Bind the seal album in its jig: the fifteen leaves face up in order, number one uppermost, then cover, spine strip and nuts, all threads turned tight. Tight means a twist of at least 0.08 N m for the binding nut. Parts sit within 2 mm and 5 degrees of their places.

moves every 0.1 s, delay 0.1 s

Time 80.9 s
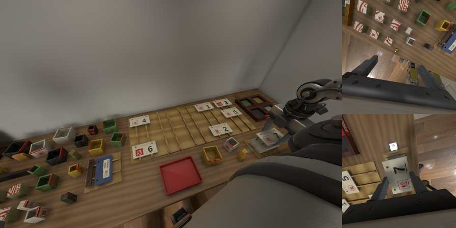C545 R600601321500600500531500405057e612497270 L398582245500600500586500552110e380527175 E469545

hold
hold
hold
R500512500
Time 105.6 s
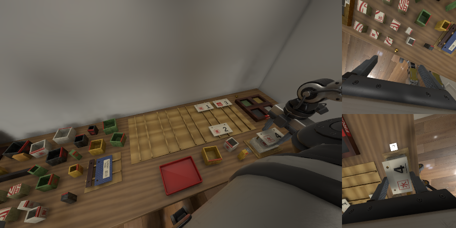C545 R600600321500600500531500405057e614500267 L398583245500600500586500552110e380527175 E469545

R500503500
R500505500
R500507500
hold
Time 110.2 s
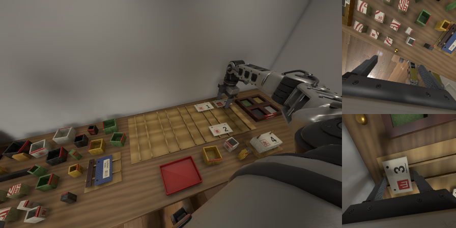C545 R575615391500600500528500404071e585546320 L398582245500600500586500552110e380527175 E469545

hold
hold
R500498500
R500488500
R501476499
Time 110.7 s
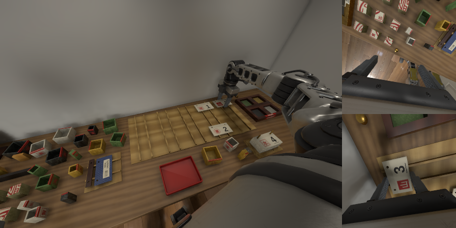C545 R575614391500600500528500404057e585546320 L398582245500600500586500552110e380527175 E469545

R503465492
R507460482
R513470468
R517485456500499500500
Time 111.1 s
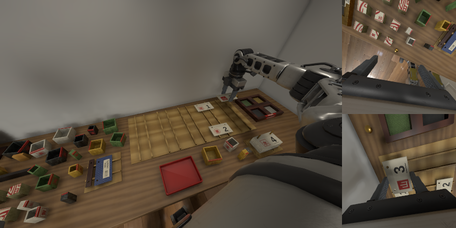C545 R577599385500600501528501404057e592540317 L398582245500600500586500552110e381527175 E469545

R518495450
R518499448499499500500
R518500448e523462463
R518501449e518463461
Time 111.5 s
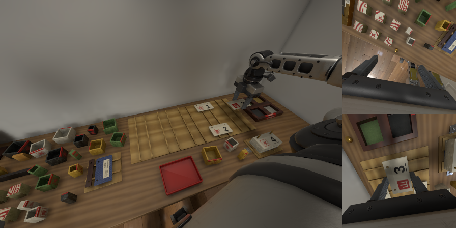C545 R585597364501600501530500404057e608526301 L398582245500600500586500552110e380527175 E469545

R518501449499499501500e513466462
R519501449e509468462
R518500450
R518500450
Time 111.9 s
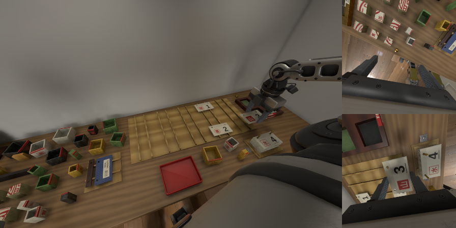C545 R593597343500600500530500405057e614511284 L398582245500600500586500552110e380527175 E469545

R517501453500499500500
R515503460
R510506472
R506508483
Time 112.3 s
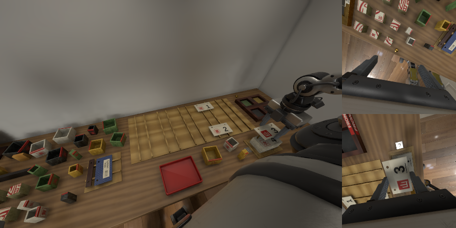C545 R599598324500600501531500405057e614500270 L398582245500600500586500552110e380527175 E469545

R503506492
hold
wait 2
R500501501
R500503501
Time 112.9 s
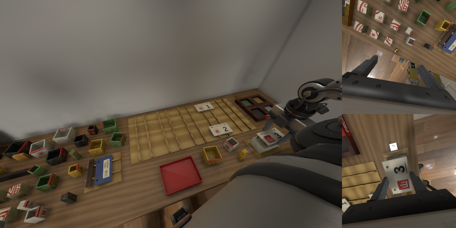C545 R600600321500600500531500405057e613498267 L398582245500600500586500552110e380527175 E469545

R500505500
R500506500
R500505500
hold
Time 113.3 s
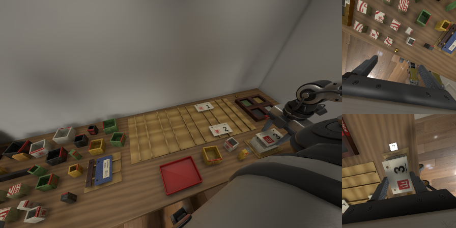C545 R600602321500600500531500405057e614499269 L398582245500600500586500552110e380527175 E469545

hold
hold
R500506500
R500512500e502507505
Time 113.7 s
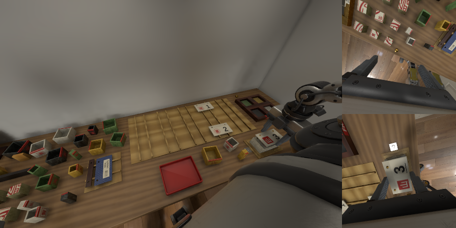C545 R600603321500600500531500405057e614499269 L398582245500600500586500552110e380527175 E469545

R500511500e502507505
R500505500500500500514e501504502
hold
R500500500
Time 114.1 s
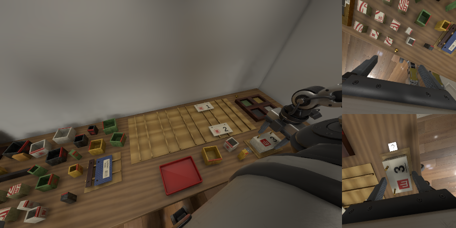C545 R600606321500600500531500405071e614502271 L398582245500600500586500552110e380527175 E469545

hold
R500498500
R500490500
R496481501
R483479508
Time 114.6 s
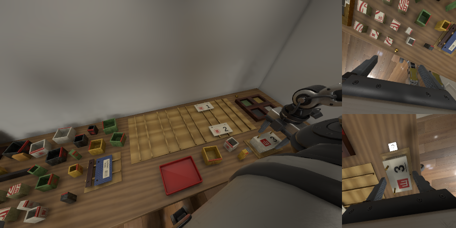C545 R600605321500600500531500405071e614501270 L398582245500600500586500552110e380527175 E469545

R469481515
R460490519500501500500
R456497521500502500500
R454500521500502500500
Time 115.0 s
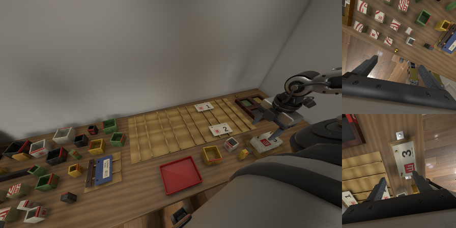C545 R589597327500600500531500405071e614501273 L398582245500600500586500552110e381527175 E469545

R454501522500502500500
R455503521500502501500
R457507521500502501500
R465515517
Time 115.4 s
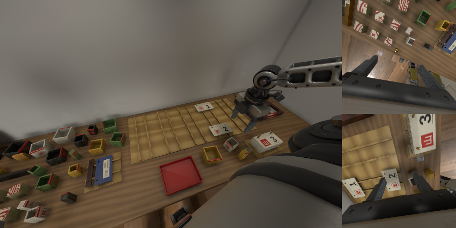C545 R570598336500600500528500404071e613511287 L398582245500600500586500551110e380527175 E469545

R475522512
R487521506
R496517502
R500509500
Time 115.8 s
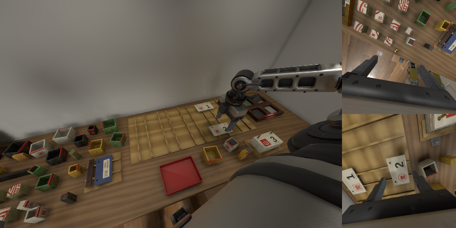C545 R558605341500600500527500404071e609522298 L398582245500600500586500551110e380527175 E469545

R501503500
hold
hold
R500509499
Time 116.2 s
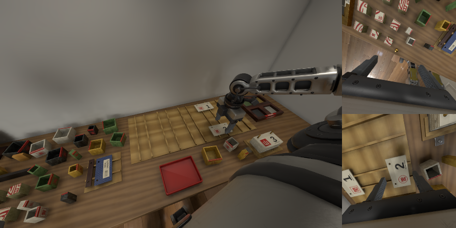C545 R558608341500600500527500404071e609523299 L398582245500600500586500552110e380527175 E469545

R500518499
R500518500500501500500
R500512500
R500506500
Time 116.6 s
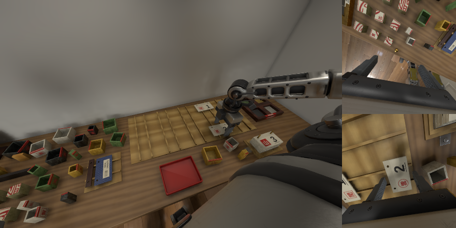C545 R559614341500600500526500403071e608525300 L398582245500600500586500552110e380527175 E469545

hold
hold
R500500500500500500483
hold
hold
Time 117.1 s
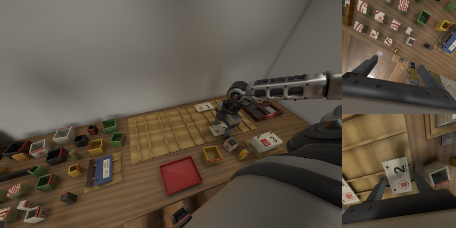C545 R559615341500600500526500403067e608526300 L398582245500600500586500552110e380527175 E469545

hold
R500498500
R500489500
R501479500
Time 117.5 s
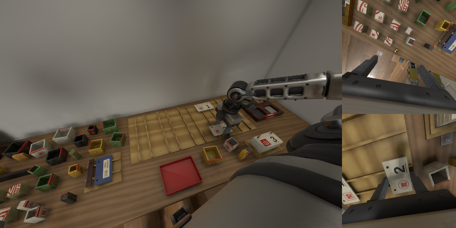C545 R559614341500600500526500403057e608526300 L398582245500600500586500552110e380527175 E469545

R506467497
R514460493
R527469487500499500500e512471469
R538482482e510470465
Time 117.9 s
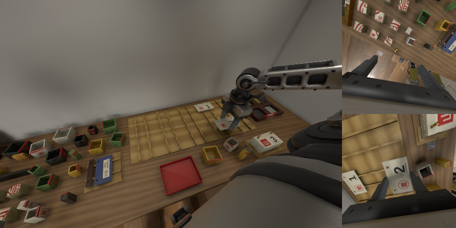C545 R563600339500600501526501403057e611518295 L398582245500600500586500552110e381527175 E469545

R544493479499498500500
R546498479
R546501479500498500500
R545501479500498500500
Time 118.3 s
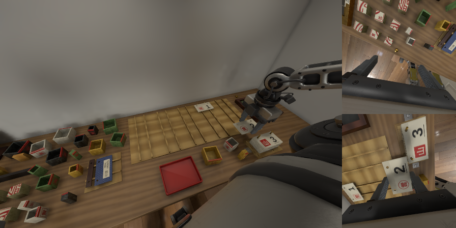C545 R581597330500600500529500404057e614506280 L398583245500600500586500552110e380527175 E469545

R541501480
R536503483500498499500
R525506489
R514508493
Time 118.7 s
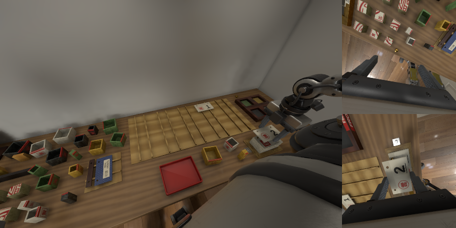C545 R598598322500600500531500405057e613498269 L398583245500600500586500551110e380527175 E469545

R507506497
hold
R500500500
hold
hold
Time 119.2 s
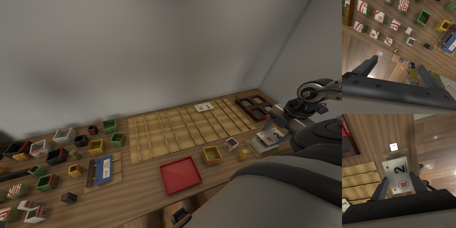C545 R600600321500600500531500405057e613498268 L398583245500600500586500552110e380527175 E469545

R500501500
R500503500
R500505500
R500506500
R500505500
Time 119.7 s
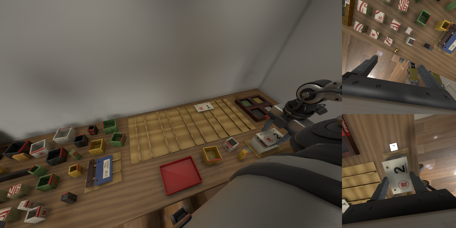C545 R600602321500600500531500405057e613499269 L398583245500600500586500552110e380527175 E469545

hold
hold
hold
R500505500e502505500
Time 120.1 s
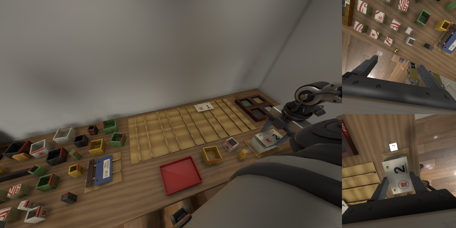C545 R600603321500600500531500405057e614499269 L398583245500600500586500552110e380527175 E469545

R500509499
R500508500
R500504500500500500514
R500502500
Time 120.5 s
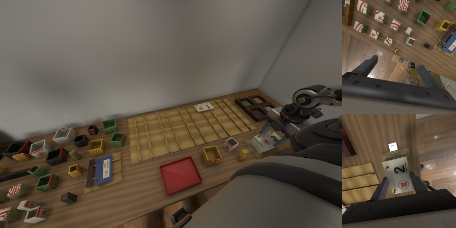C545 R600606321500600500531500405060e614501270 L398582245500600500586500552110e380527175 E469545

hold
hold
R499498501
R498488502
